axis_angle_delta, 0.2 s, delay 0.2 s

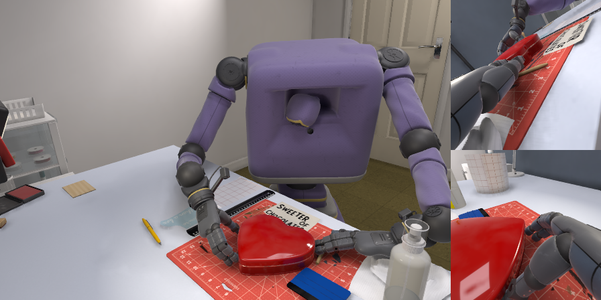R 592 -231 765, 8 66 -75, 99 -12 0, 83, tips 14 -11 104, 26 94 106, 7 94 106. L 588 30 718, -15 -36 -92, -9 93 -35, 24, tips 51 -88 63, 26 -128 87, 7 -128 87. Camera 1192 -171 1231, -93 -11 -36, -10 99 -5

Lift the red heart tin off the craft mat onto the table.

right position: -0.1 0.6 2.4; rotation: 0.43 0.09 0.90 0.8; thumb: 0.7 0.0 0.0; index: 0.0 -0.4 0.1; middle: 0.0 -0.2 0.1
left position: -0.1 -0.4 2.5; rotation: 0.93 0.23 -0.28 0.8; gripper: 2.7; thumb: 0.0 0.0 0.0; index: 0.0 -0.3 -0.4; middle: 0.0 -0.3 -0.4
